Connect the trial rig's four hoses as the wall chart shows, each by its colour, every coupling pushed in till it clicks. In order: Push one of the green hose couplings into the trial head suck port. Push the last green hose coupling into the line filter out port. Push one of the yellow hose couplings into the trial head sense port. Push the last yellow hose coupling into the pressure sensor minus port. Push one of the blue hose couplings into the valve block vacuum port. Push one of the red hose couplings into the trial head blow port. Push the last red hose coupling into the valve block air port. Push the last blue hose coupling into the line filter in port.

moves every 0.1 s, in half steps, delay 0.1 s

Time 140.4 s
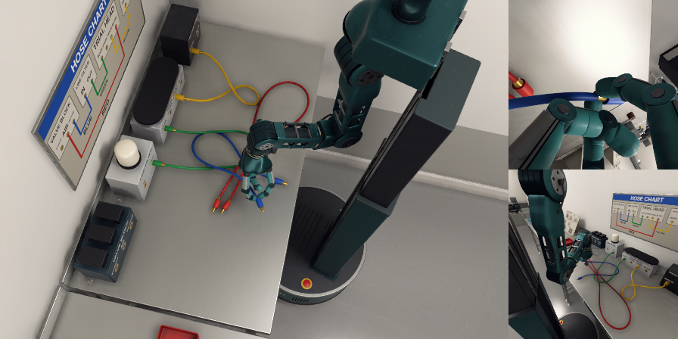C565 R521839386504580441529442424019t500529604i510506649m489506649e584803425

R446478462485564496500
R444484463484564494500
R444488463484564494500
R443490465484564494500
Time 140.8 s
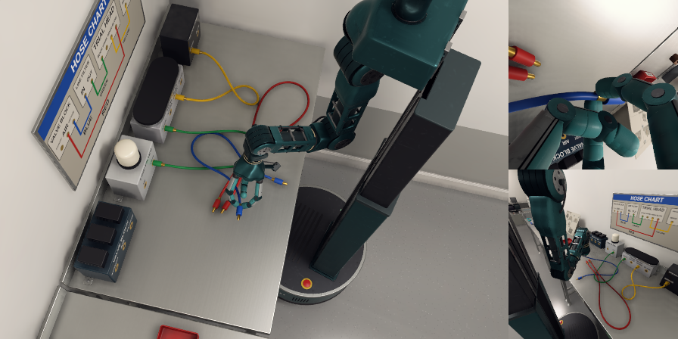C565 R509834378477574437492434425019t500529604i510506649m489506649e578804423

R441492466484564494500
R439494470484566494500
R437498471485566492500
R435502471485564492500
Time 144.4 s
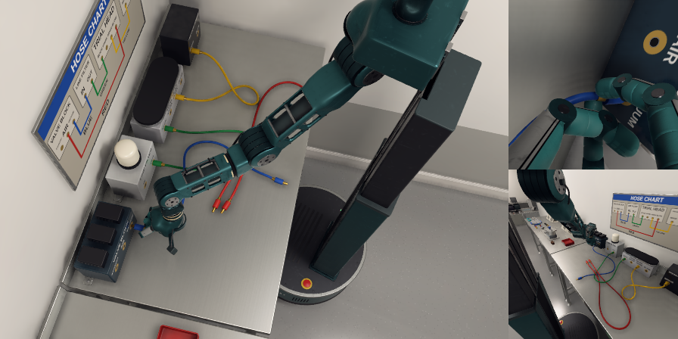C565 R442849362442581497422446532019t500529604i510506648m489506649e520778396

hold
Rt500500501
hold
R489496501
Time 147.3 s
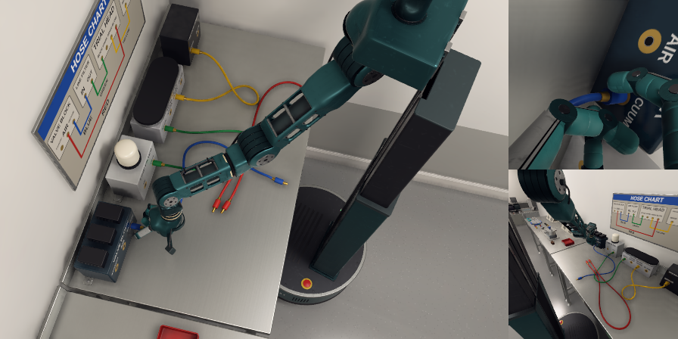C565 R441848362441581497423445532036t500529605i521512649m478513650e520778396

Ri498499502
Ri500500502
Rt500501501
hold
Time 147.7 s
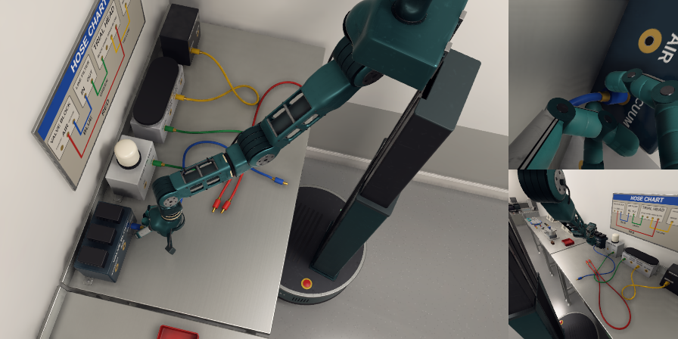C565 R441848362441581497423445532032t500529605i519511652m481511652e520778396

R501496502t500501501
R507474501499498503500t500500501
R518454505498494505500
R546454518500482509500
R576466532504468509500
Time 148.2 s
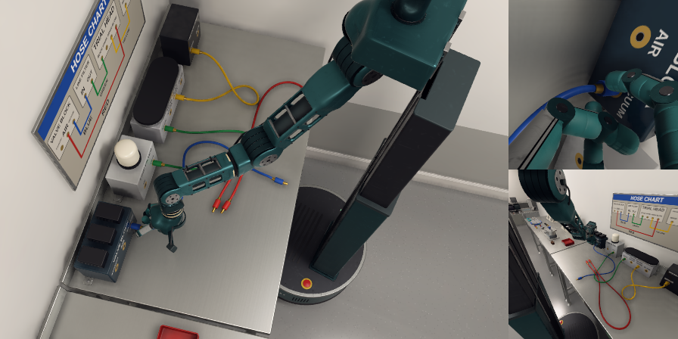C565 R443844362440580496423444531032t500530606i519511652m481511652e524782398

R597480544509454509500
R600488551511444508500
R599500554513438509500
R594504552516436510500
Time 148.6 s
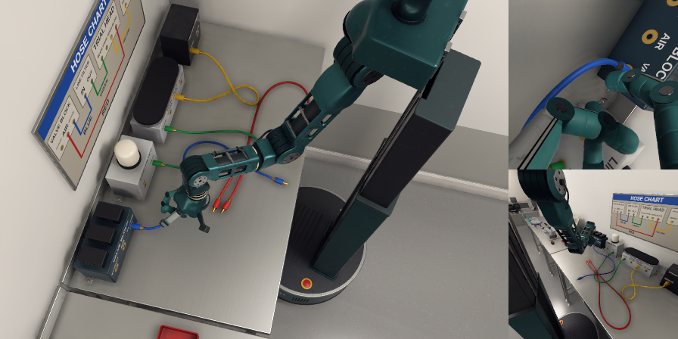C565 R460838370438576480422438505032t500529606i519511652m481511652e541795408

R589508550516436510500
R586508549517436507500
R590512552518436509500
R593516555518436509500
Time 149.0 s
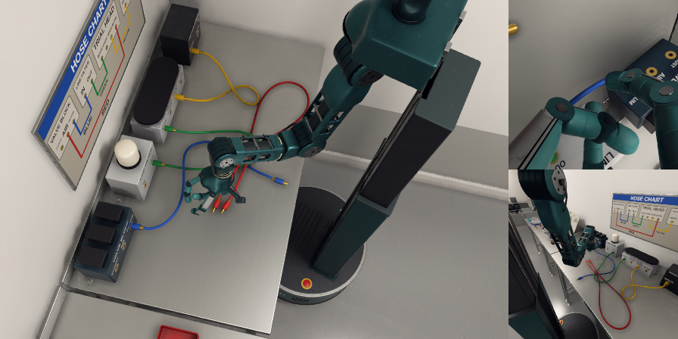C565 R479839380447575462433434464032t500530606i519511652m481511652e558802417

R589522550515444504500
R579526544513454498500
R558528532510466493500
R534530519506478488500
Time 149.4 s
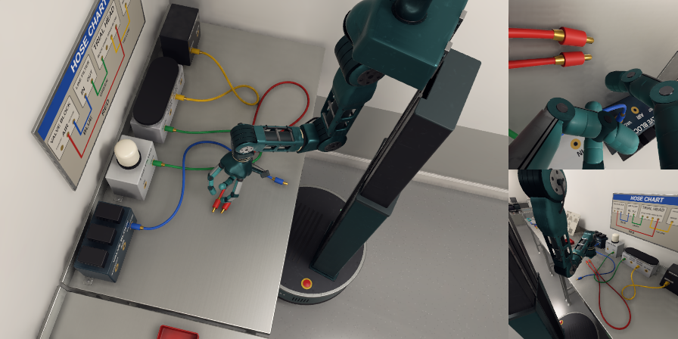C565 R498843390462578451456438435032t500529606i519511652m481511652e574804422

R513522509504490489500
hold
hold
R502500499
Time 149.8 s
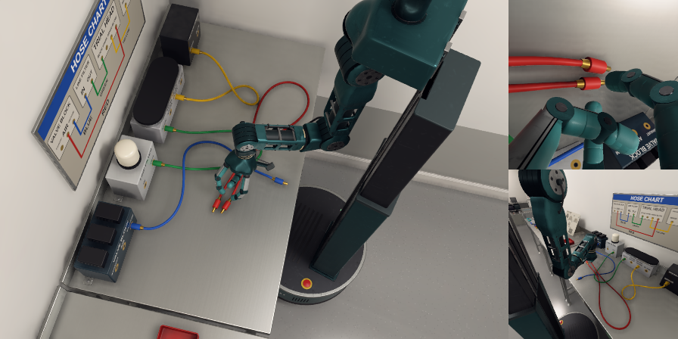C565 R502848393472582450460442429032t500530606i519511652m481511652e575804422

hold
R504510498
R505522496
R504532494500502500500
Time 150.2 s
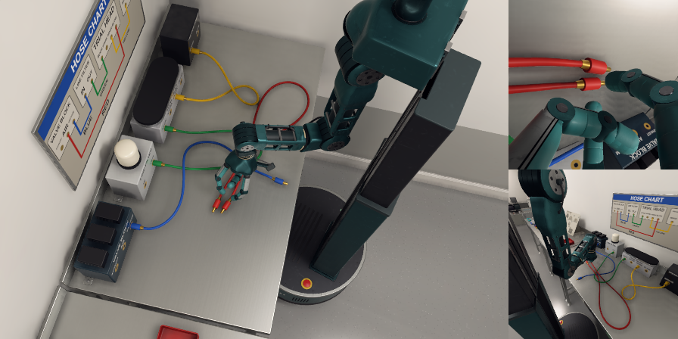C565 R503848393472582450460442429032t500529606i519511652m481511652e575804422

R503536496
R502536499500502500500
R502530499
R502522499
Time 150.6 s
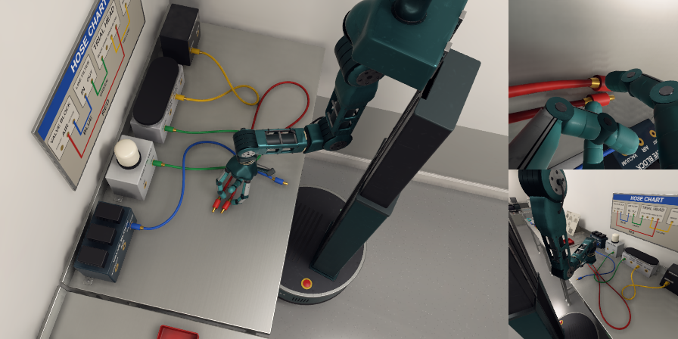C565 R503855392471582450459442429032t500529606i519511652m481511652e577804423

R500514500
R500508500
hold
hold
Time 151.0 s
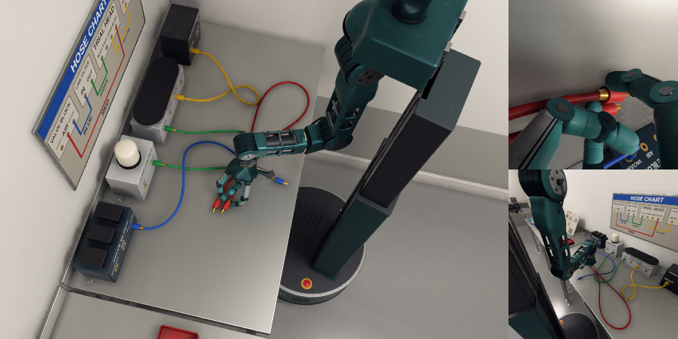C565 R504859392471582450459442429032t500530606i519511652m481511652e577804423

hold
hold
Ri496498500m503498500
Ri485491494m515491494
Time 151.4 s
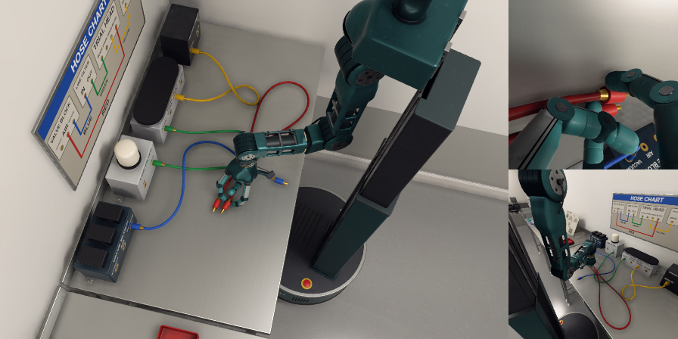C565 R504859392471582450459442429032t500529606i519511652m481511652e577804423

Ri482490490m518490490
Rm517490489
Rm517490488
hold
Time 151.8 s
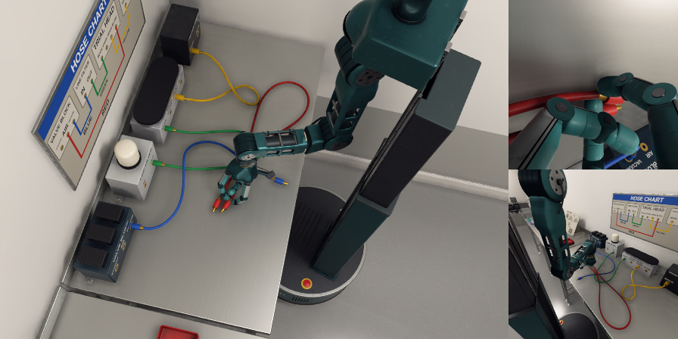C565 R504859392471582450459442429020t500530606i512507650m490506649e577804423

Rm516491488
Rt500500499
Rt500500498
Rm516491489
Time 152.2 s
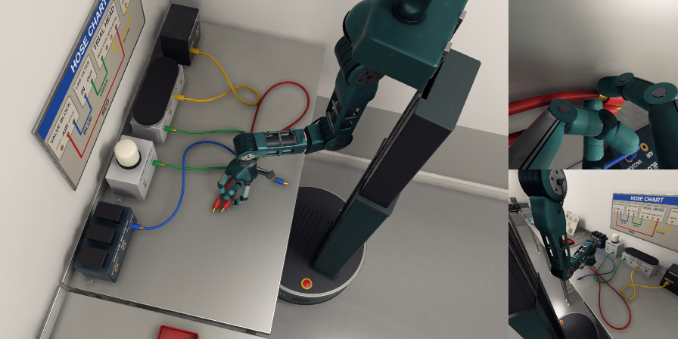C565 R504859392471582450459442429020t500529606i512507649m490506648e577804423

hold
hold
R499474507500502504500
R500448518500504509500
R502432546499510512500
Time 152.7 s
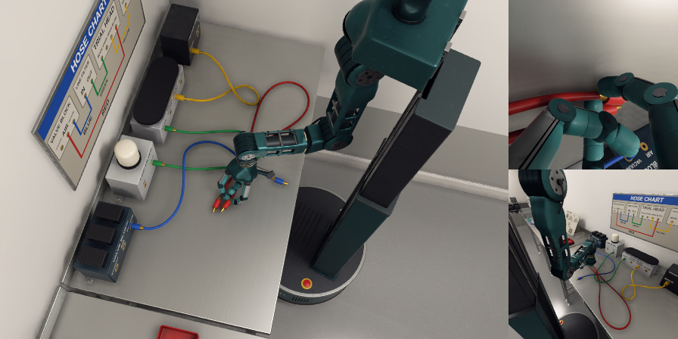C565 R503857393470581450459442430020t500529604i512507649m490506648e578804423

R501432575499520512500
R500436602499530512500
R500442615500538513500
R502452623501544511500
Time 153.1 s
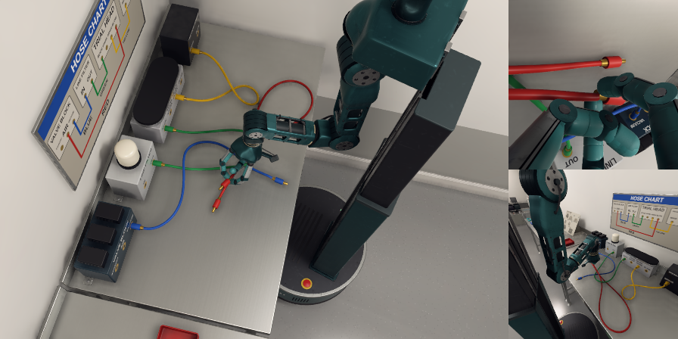C565 R503843407457578455455438436019t500529605i512507649m490506648e584803423

R499462627500550509500
R498472630500554509500
R496478631502554508500
R496486633500556504500
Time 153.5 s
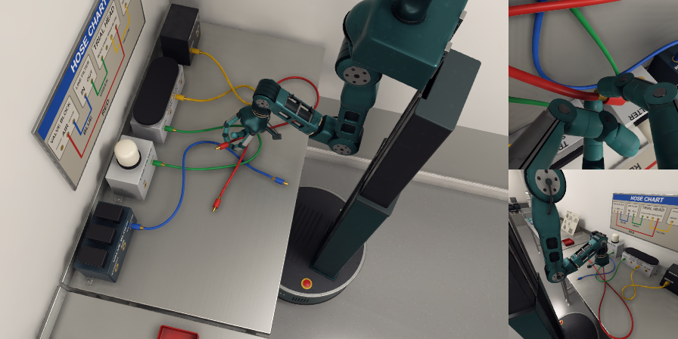C565 R502834433439574472441434454019t500529604i512507649m490506648e585803419

R492492635499556503500
R489500634496554502500
R484508632496552502500
R476518629493548499500
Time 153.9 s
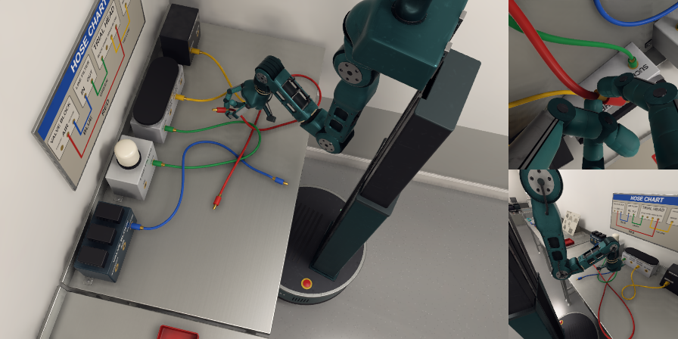C565 R500832461430572496430431480019t500529604i512507649m490506648e576804422

R468526622491544495500
R460532601489534492500
R456534575489526492500
R459528544492516493500
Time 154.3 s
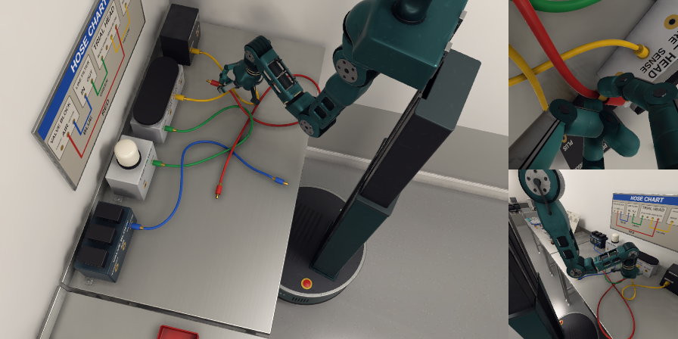C565 R494838486434574512426433507019t500529604i512507649m490506648e563802435

R468522522495510494500
R483512506
R494502501499502498500
hold
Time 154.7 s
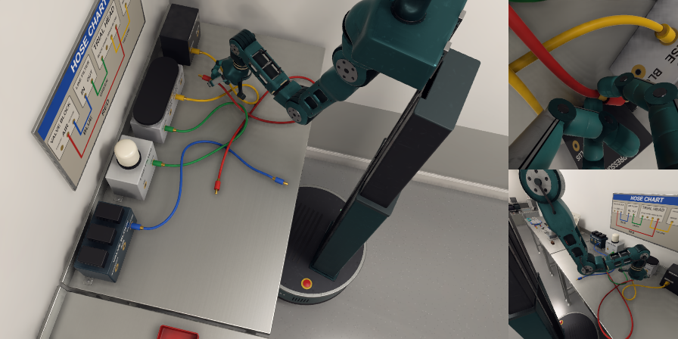C565 R487843493438577514425436516019t500529604i512507649m490506648e556799442

hold
R492510497500498496500
R480518496497496490500
R467524496496494482500
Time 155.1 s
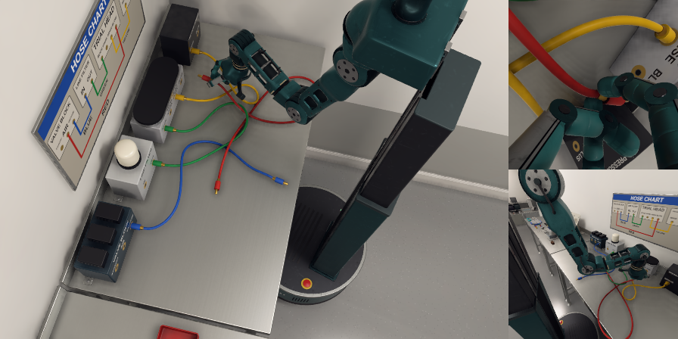C565 R486843493439578514424437516019t500529605i512507649m490506648e555799442

R459522498494492478500
R458516500495492480500
R459508502497494484500
R469504504
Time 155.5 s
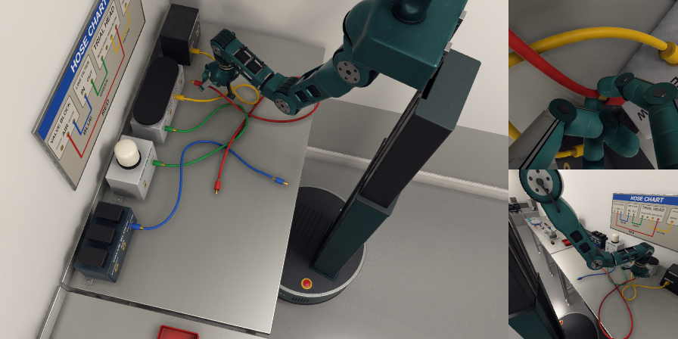C565 R479848492449586508415448514019t500529604i512507649m490506648e544794448

R476500505
R481500502
R482498504500500500500
R484500503
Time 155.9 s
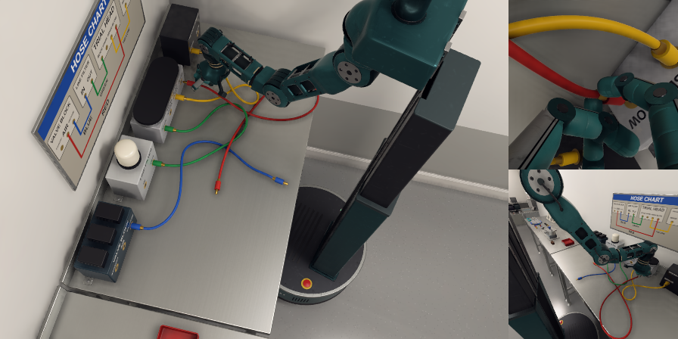C565 R473848493452588507413452513019t500529604i512507649m490506648e538790451

R485500505
R485500505
R483498506
hold
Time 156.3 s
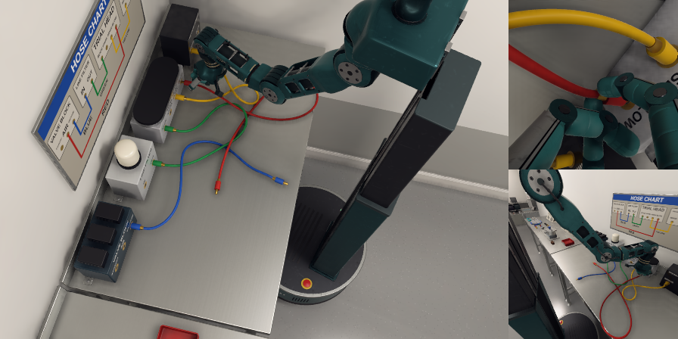C565 R471849493453588507413453514019t500529604i512507649m490506648e535788452

R488500503
Rt500500501
Rt500500502
hold
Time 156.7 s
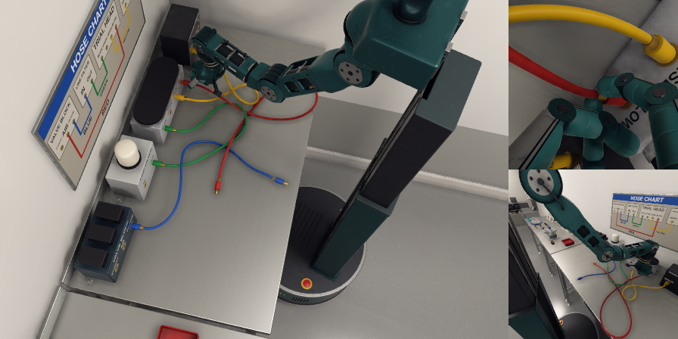C565 R470849493453588507413453514019t500529605i512507649m490506648e534787453

R485498505
R477498507
R469498509t500500498
R465498510
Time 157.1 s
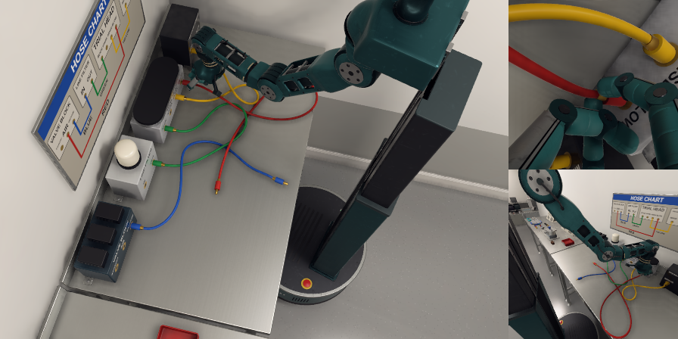C565 R470849493454588507413453514019t500529606i512507649m491505648e533786453

R463496511
R467500509
R467498509t500500501
R469498509
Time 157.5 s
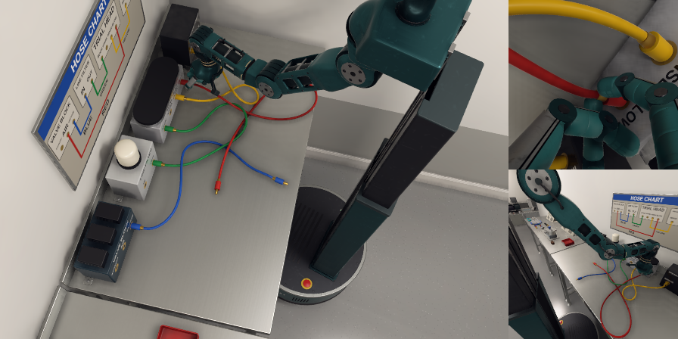C565 R468849493454589507412454514019t500529604i512507648m491505647e531784454

R478498509t500500502
R487498506
R497498504
R503498501
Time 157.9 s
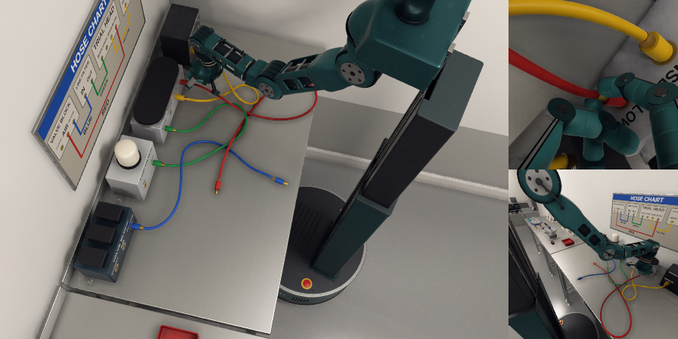C565 R468849493454588507413453514019t500530606i512507648m491505647e532785454

R506498499
R508500498
Rt500500498
R507500501
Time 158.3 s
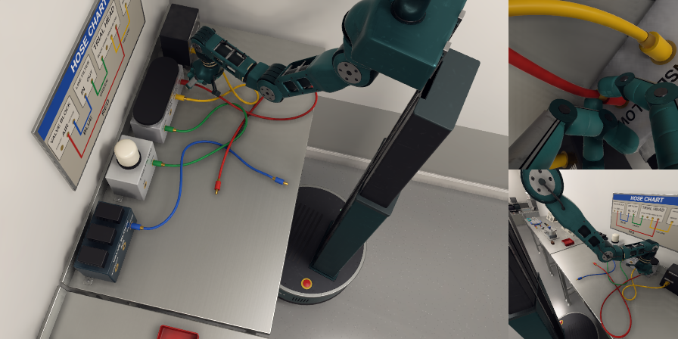C565 R469848493452588507413452513020t500530607i512507649m491505648e534787452

Rt500500499
Rt500500501m516491489
Ri505503499m500500497
R508500498i508505498m492505498
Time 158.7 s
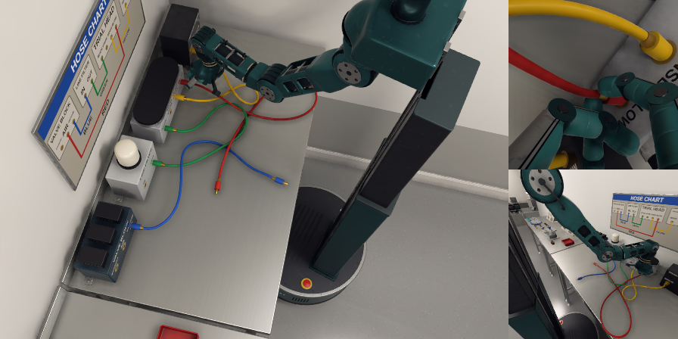C565 R469848493452588507413452513020t500530605i512507649m491505648e534787453

Rt500500501i508505498
Ri510506500m491505499
Rt500500499i503502503m493504504
Rt500499498i498499504m498501505
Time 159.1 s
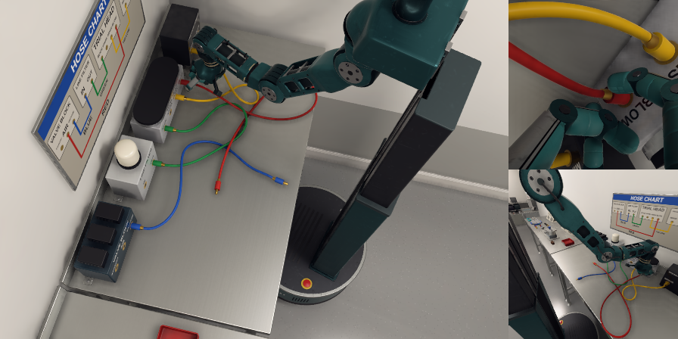C565 R470848493453588507413452513033t500530607i522513648m483510645e535787452

Ri495497503m501499504
Rt500500499i497498502m501499503
R500500500
Rt500500501m500500502
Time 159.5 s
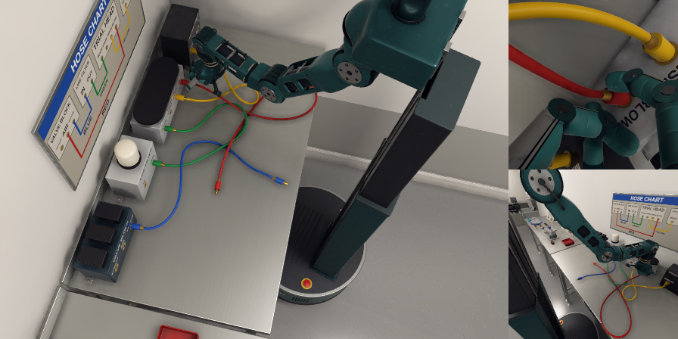C565 R470849493453588507413452513032t500529605i519511652m481511651e535787452

Rt500500502
hold
hold
R505476496504498505500
R512454488507496510500
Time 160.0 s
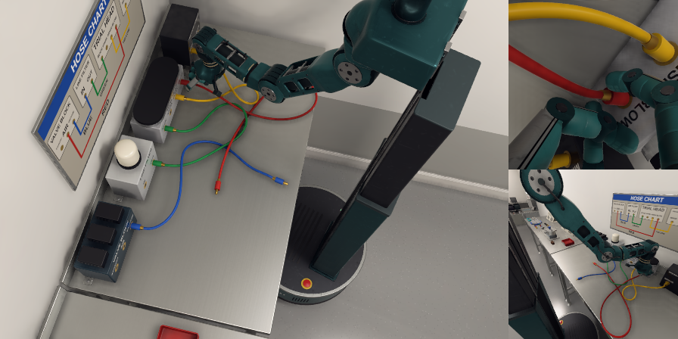C565 R470848493453588507413452513032t500529606i519511652m481511652e535787452

R523452456510484515500
R534464424511468514500
R538478399511454513500
R535486394509444509500
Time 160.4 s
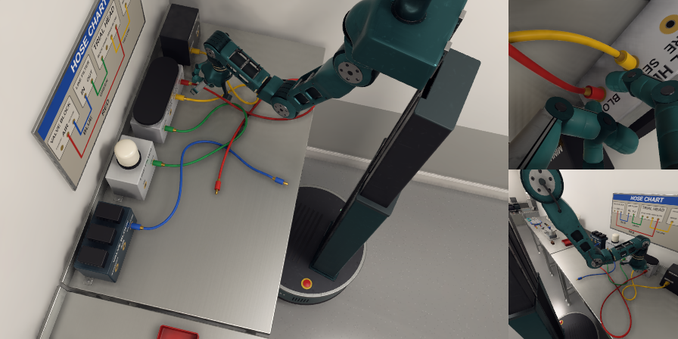C565 R475839483443582505418443496032t500529607i519511652m481511652e544795444

R530494397506440504500
R526498403504438500500
R523502409502438499500
R521502414500438500500
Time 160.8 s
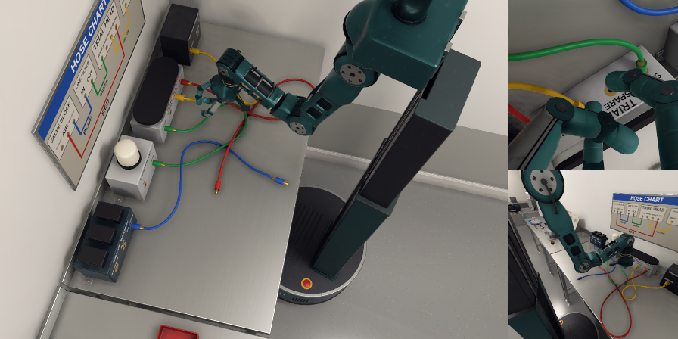C565 R481838461443581484429442460032t500529606i519511652m481511652e556801434

R519502415500438500500
R517504412499438498500
R516506410498440496500
R516508405497440495500
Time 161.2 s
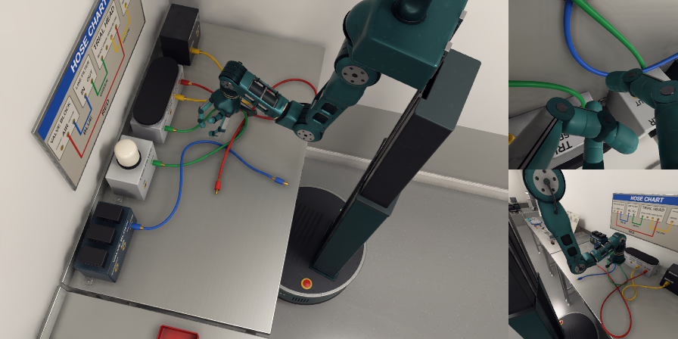C565 R486838442456581462452443433032t500529607i519511652m481511652e560802429

R517514401497440493500
R517518396494442492500
R516524405494450492500
R513526421494462492500
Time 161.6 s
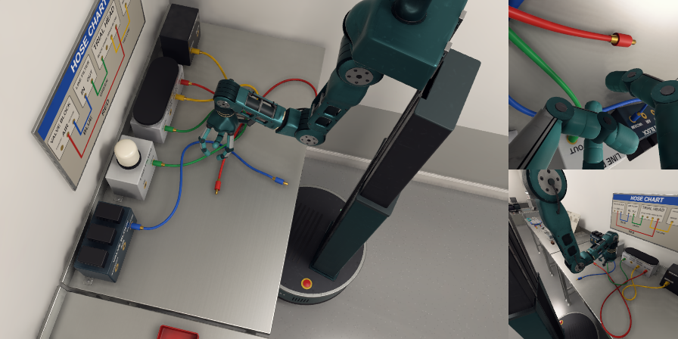C565 R490842421480582446480443420032t500529606i519511652m481511652e561802426

R507528446497476493500
R503526470497486495500
R503516488
hold
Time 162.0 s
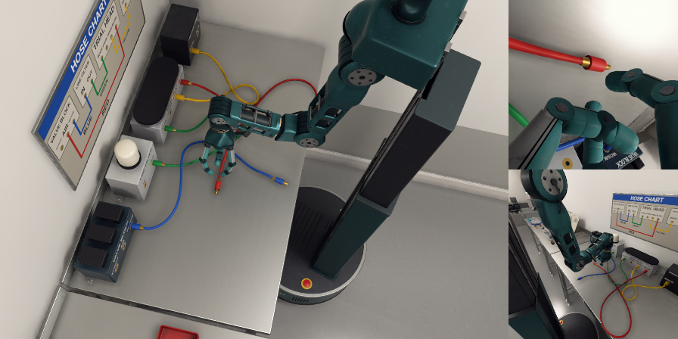C565 R492847411494581442491442419032t500529607i519511652m481511652e559802424

R500500500
hold
R500502500
R502514499
R505526497501502502500
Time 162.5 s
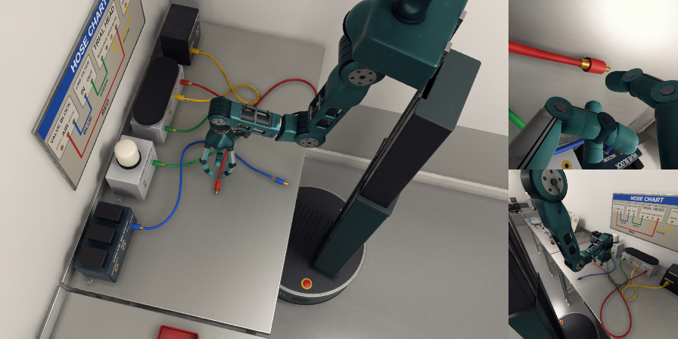C565 R492848411493581442491442419032t500529607i519511652m481511652e559802424

R507536497
R505538497500504500500
R502536499
R500530500
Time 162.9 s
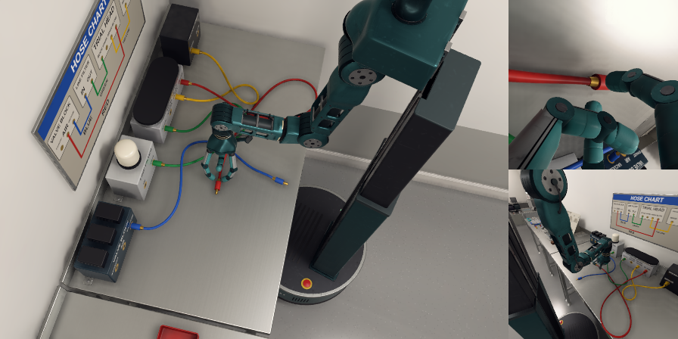C565 R493855410492581442489442420032t500529606i519511652m481511652e562802424

R500520500
R500512500
hold
hold
